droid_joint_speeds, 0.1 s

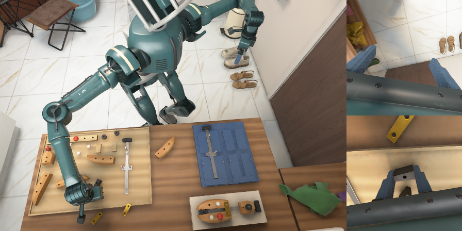R joints 85 92 -100 72 -85 76 9, 325 -657 790, -1 0 -100, -48 -88 0, 37. L joints 108 80 -85 128 -73 106 -107, 317 322 981, -1 0 -100, -39 92 0, 110. Torso joints 302. Base. Camera 618 -482 1756, -32 34 -89, 70 71 2

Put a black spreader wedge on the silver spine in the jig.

[0.03, 0.02, 0.04, 0.02, -0.03, 0.07, 0.00, 0.99, 0.00, 0.00, 0.00, 0.00, 0.00, 0.00, 0.00, 0.00, 0.000, 0.000, 0.000, 0.00]
